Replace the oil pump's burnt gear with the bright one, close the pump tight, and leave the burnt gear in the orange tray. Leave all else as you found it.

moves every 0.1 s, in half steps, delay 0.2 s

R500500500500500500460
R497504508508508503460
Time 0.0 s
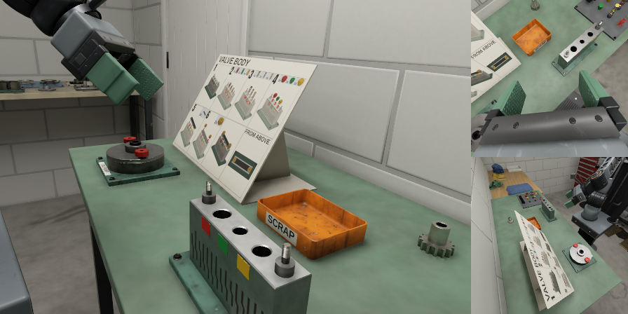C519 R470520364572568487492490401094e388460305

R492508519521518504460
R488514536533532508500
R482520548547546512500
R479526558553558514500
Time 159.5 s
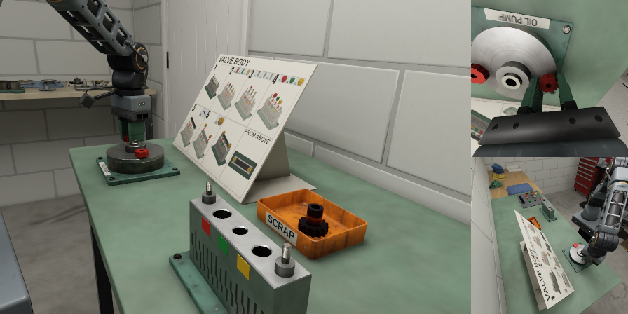C519 R439562448499600500441500580028e418472377

R501500498499544497505
R502500501500518500500
R502500501500504500500
hold
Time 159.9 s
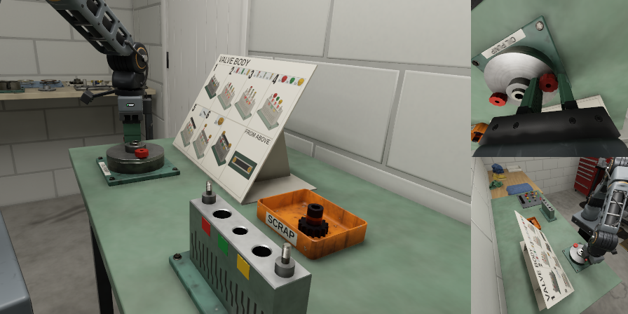C519 R439562448499600500474500597038e418472376

hold
hold
hold
R499500502500472500500
R498500503500440500500
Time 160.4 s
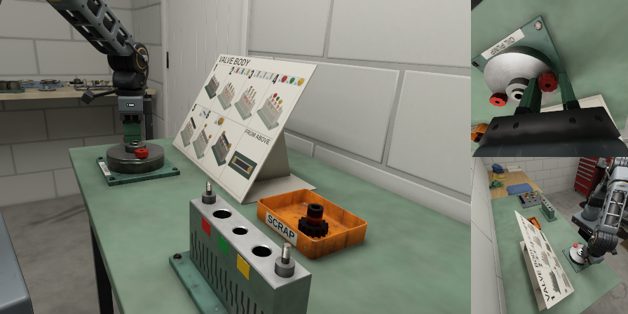C519 R440562448500600500474500597033e418472376

R497500505500410500500
R495500504500390500500
R493500503499382502500
R493500503499380502500
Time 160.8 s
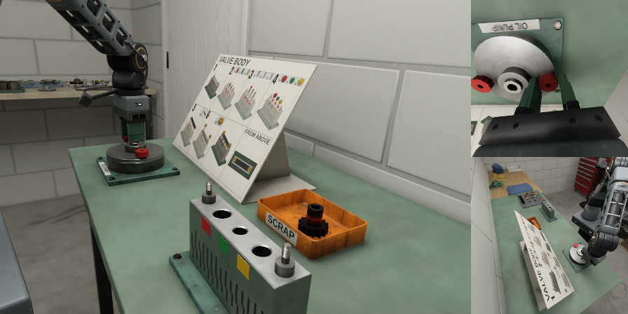C519 R439562449500600500423500564033e418472377

R492502502500378500500
R490500501500378500500
R492500497500380500500
R495500497499380502500
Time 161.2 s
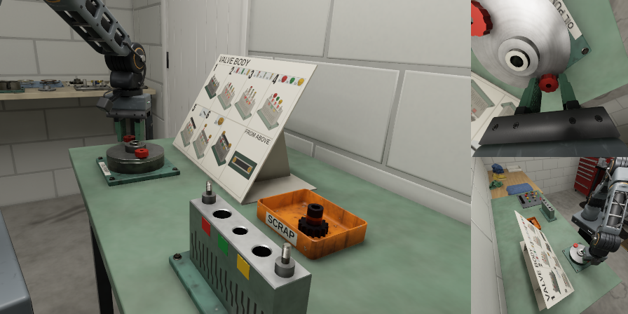C519 R437562449500600500402500480033e417472377

R496500495499380502500
R494498494500380500500
R496500492500380500500
R498500492500378500500
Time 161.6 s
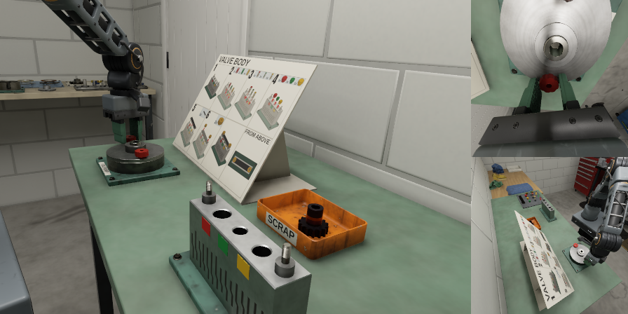C519 R436562448500600500454500411033e417472376

R501500491499378502500
R503498492499382502500
R502500494500400500500
R503500495500424500489
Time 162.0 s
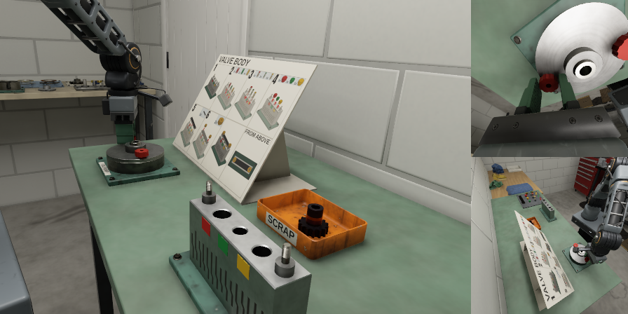C519 R436562446500600500540500408033e417471375

R502500497500456500500
R501500498500484500500
R500500500500496500500
R500500500500504500500
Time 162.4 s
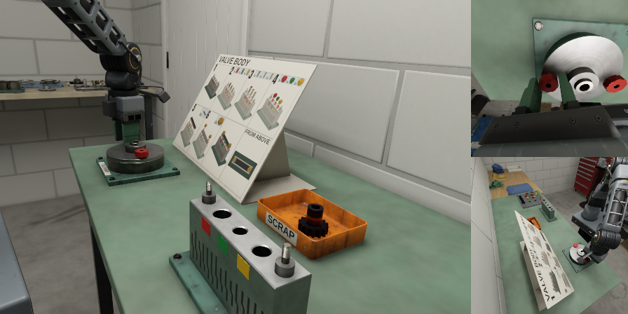C519 R436562446500600500571500429033e417471375

R499500502500530500500
R498500503500558500500
R498500506500588500492
R499500509501610498500
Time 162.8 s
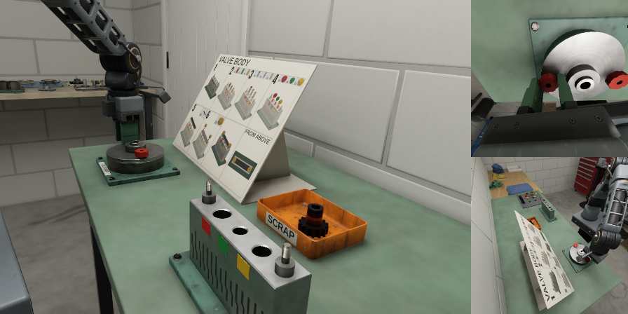C519 R436562446500600500554500416028e416471375

R499500509501618498500
R502500508501620498500
R504500508501620498500
R504500508501622498500
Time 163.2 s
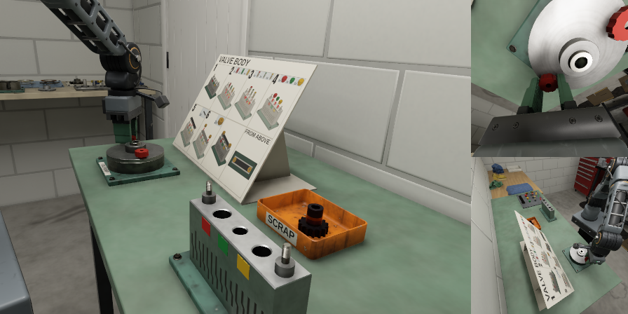C519 R436562448500600500473500404028e416472376

R506500506501622498500
R507500504501620498500
R508500503501620498500
R509500501501622498500
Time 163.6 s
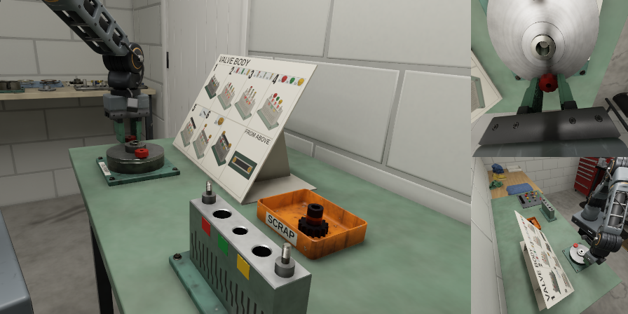C519 R437562449499600500408499461028e417473377

R508500498501622498500
R508500498499620497500
R508500496499620497500
R506500494499618497500
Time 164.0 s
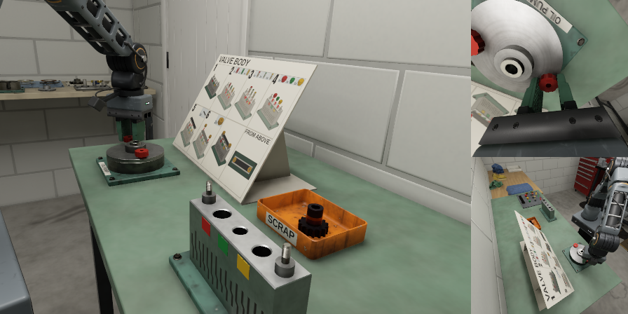C519 R439562449499600500412499548028e418473377

R503500495499600497500
R503500495499576497510
R501500498500544500505
R500500500500518500500
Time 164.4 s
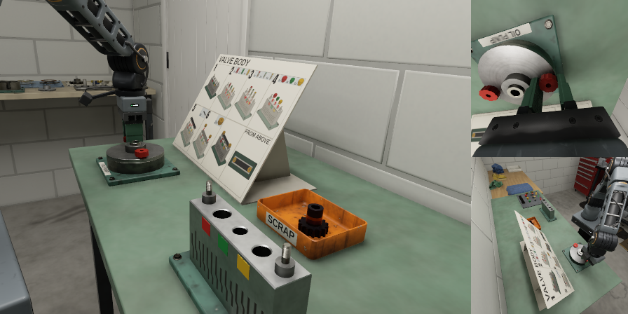C519 R440562448500600500467500594028e418472377

R500500500
R500500500500496500500
R499500502500470500500
R498500503500442500500
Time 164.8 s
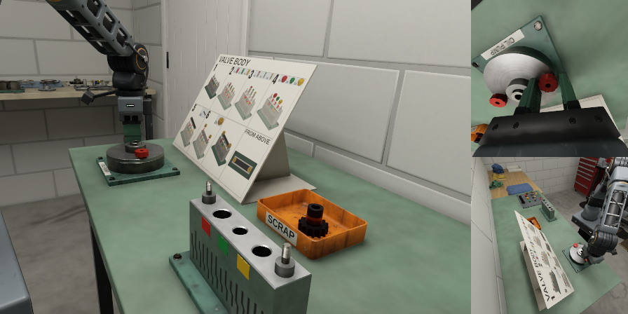C519 R440562448500600500473500596033e418472376

R497500505500412500500
R497500505500390500500
R494500506499382502500
R492500504497380501500
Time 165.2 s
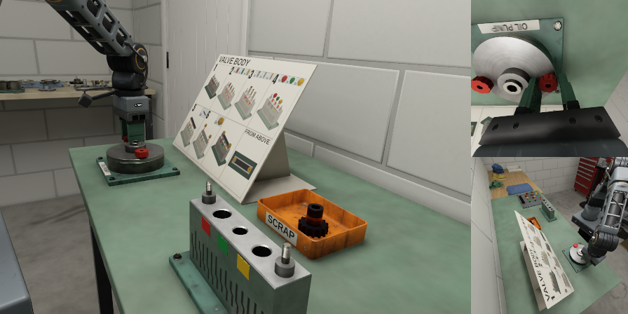C519 R439562449500600500423500564033e418473377

R492500502500378500500
R491500499500378500500
R492498497500380500500
R493500496499380502500
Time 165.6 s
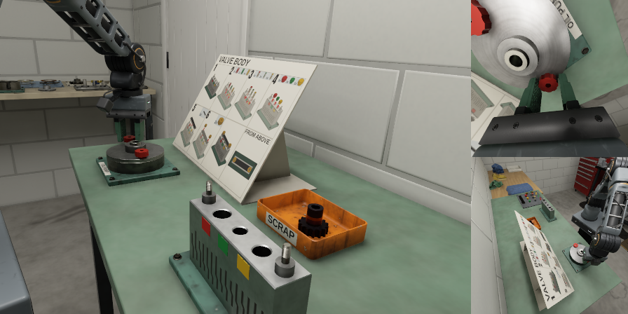C519 R437562449500600500402500480033e417473377

R494500494499380502500
R496500492500380500500
R497500493500378500500
R498500492499378502500
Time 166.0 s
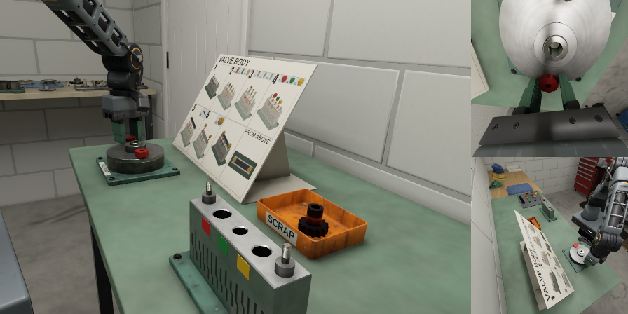C519 R436562448500600500454500411033e417472376

R500498493499380502500
R503498492500384500500
R504500493500400500500
R503502495500424500489
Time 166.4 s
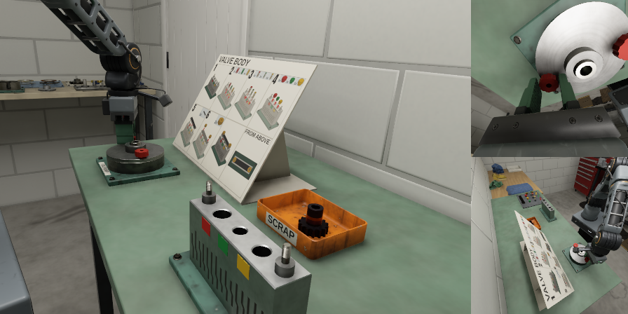C519 R436562446500600500540500408033e416471375

R501500498500456500500
R501500498500482500500
hold
hold
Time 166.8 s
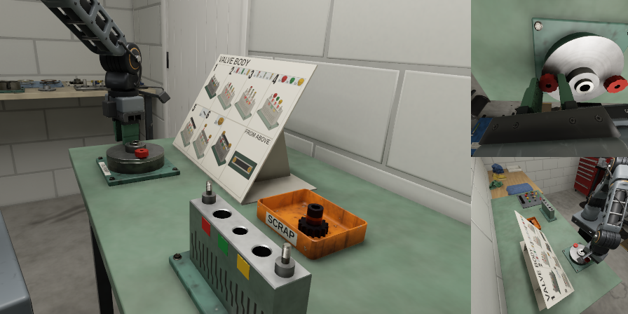C519 R436562446500600500571500429029e417471375

R500500500500500500492
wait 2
R499500502500530500500
R498500503500562500500
R498500506500590500500
R497500508500608500500
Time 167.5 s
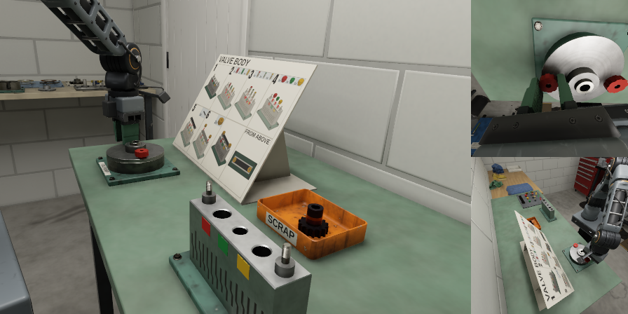C519 R436562446500600500560500420028e416471375

R499500509501618498500
R502500508501620498500
R502500508501620498500
R504500508501622498500
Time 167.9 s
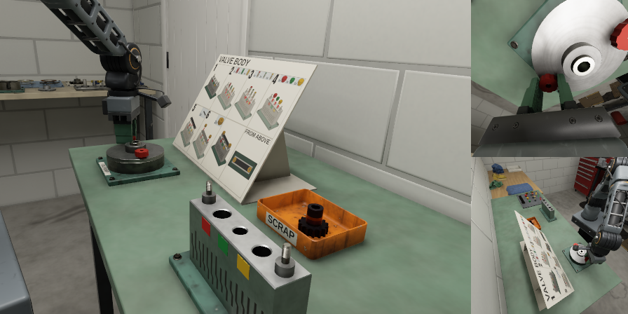C519 R436562447500600500484500401028e417472376

R506500506501622498500
R507500504501620498500
R508500503501620498500
R509500501501622498500
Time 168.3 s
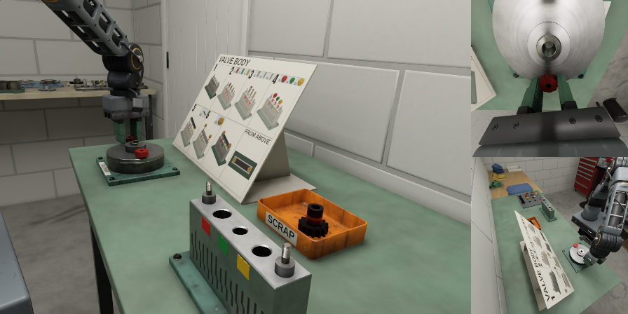C519 R437562449499600499413499451028e417473377

R510500499501622498500
R508500498499620497500
R508500496499620497500
R506500494499618497500
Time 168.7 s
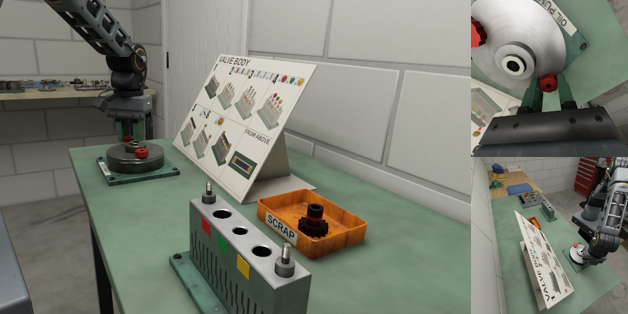C519 R438562449499600500407499538028e418473377

R505500496499600497500
R502500497499576497510
R501500498499544497505
R501500498500518500500
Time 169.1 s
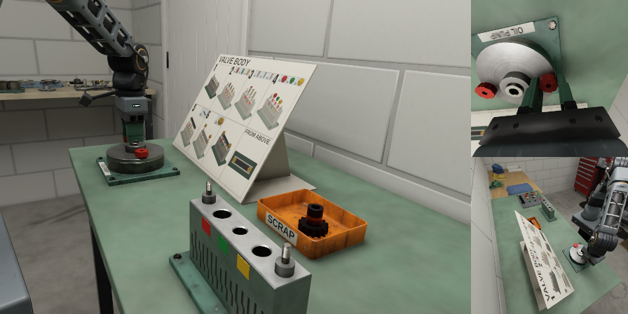C519 R439562448499600500461500592028e418472377

R500500500500504500500
R500500500498496499500
R500500500498470499500
R499500504500442500500
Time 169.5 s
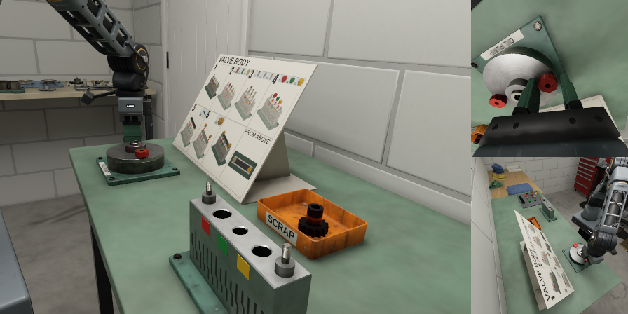C519 R439562448500600500474500597033e418472377

R497500505500412500500
R494500506499390502500
R492500504499380502500
R493500503499380502500
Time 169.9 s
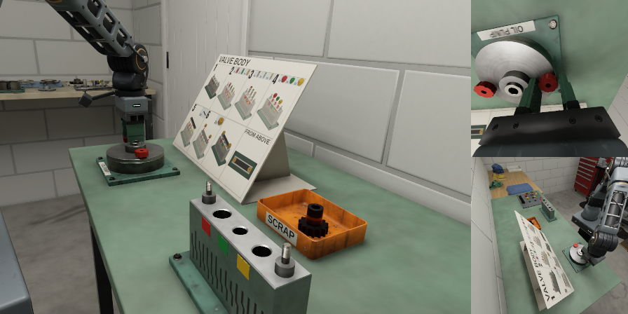C519 R439562448500600500431500572033e418473377

R492498502500380500500
R493500500500380500500
R492500497500378500500
R493500496499378502500
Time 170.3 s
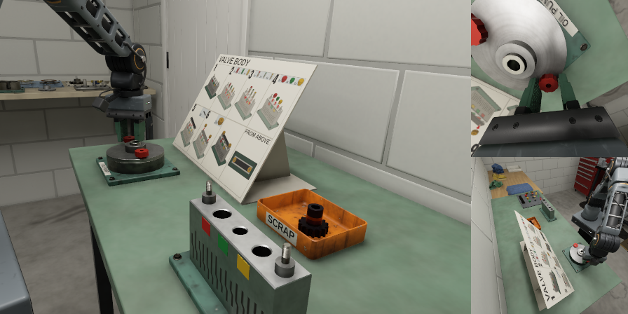C519 R437562449500600500400500491033e417473377

R494498494499380502500
R496500495499380502500
R497500493500380500500
R498500492500380500500
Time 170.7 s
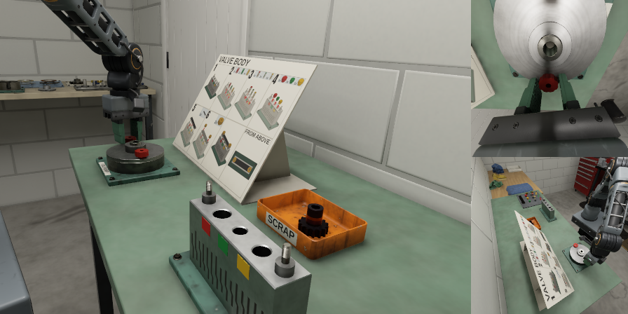C519 R436562448500600500444500417033e417472377

R499498490499380502500
R503500492499382502500
R503500495500400500500
R503500495500424500489
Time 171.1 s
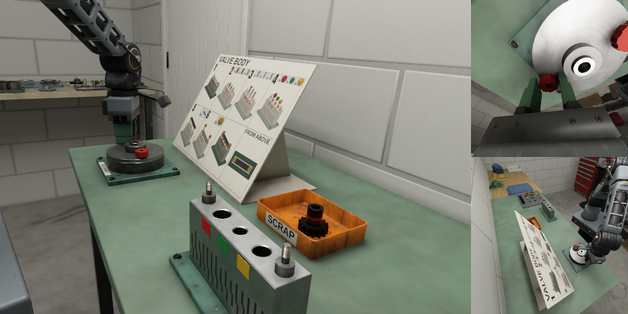C519 R436562447500600500530500405033e417471375

R502500497500456500500
R501500498500482500500
R500500500
R500500500500504500500
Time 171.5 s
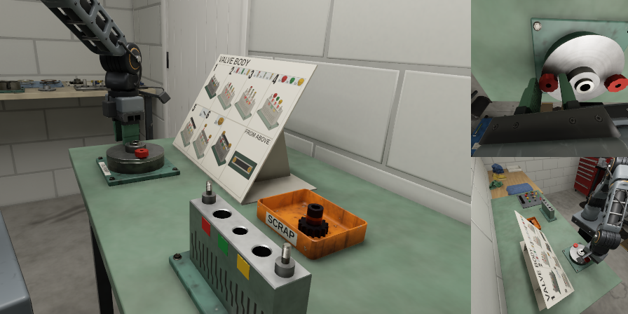C519 R436562446500600500570500429033e417471375

R499500502500530500500
R498500503500558500500
R498500506500588500492
R497500508500610500500
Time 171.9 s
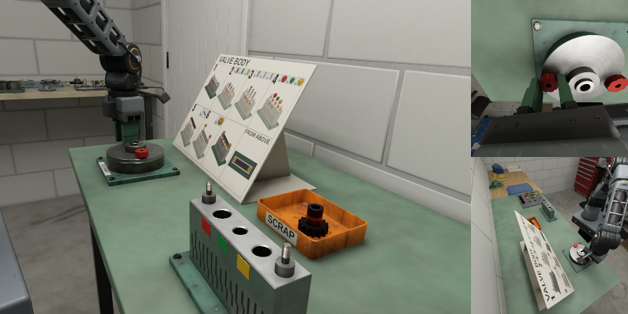C519 R436562446500600500560500420028e416471375

R499500509501618498500
R502500508501620498500
R503500509501622498500
R504500508501622498500
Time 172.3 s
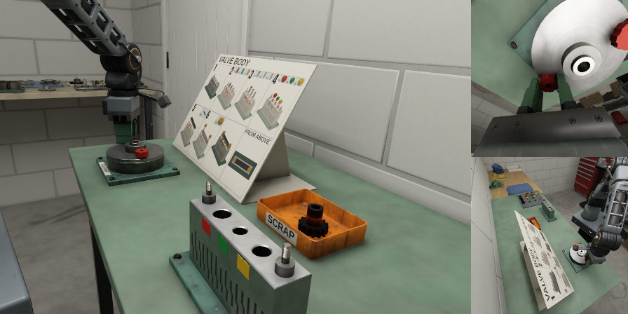C519 R436562447500600500484500401028e417472376

R506500506501620498500
R507500504501620498500
R508500503501620498500
R509500501501622498500
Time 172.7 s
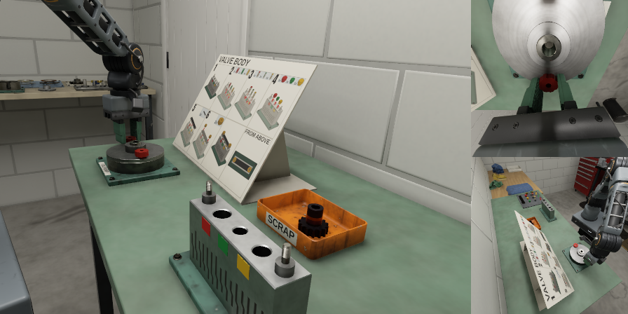C519 R437562449499600499413499451028e417473377

R510500499501622498500
R508500498499620497500
R508500496499620497500
R506500494499618497500
